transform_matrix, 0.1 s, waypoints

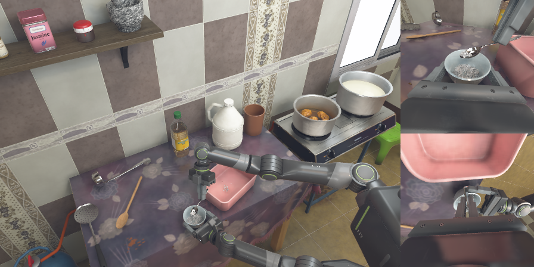R 730 -302 103, 6 42 -90, -75 61 23, 6. L 763 -237 39, 55 -79 -27, -82 -57 0, 95. Camera 755 477 1165, -3 -75 -67, -100 7 -3
right matrix: -0.653 -0.755 0.062 0.730 -0.668 0.613 0.422 -0.302 -0.356 0.234 -0.905 0.103; gripper: 0.006
left matrix: 0.157 -0.820 0.551 0.763 -0.223 -0.573 -0.789 -0.237 0.962 0.001 -0.272 0.039; gripper: 0.095

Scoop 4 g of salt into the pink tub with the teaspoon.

right matrix: -0.628 -0.766 0.135 0.709 -0.583 0.578 0.571 -0.343 -0.515 0.280 -0.810 0.125; gripper: 0.005
left matrix: 0.167 -0.818 0.550 0.763 -0.230 -0.575 -0.785 -0.237 0.959 0.005 -0.285 0.039; gripper: 0.087
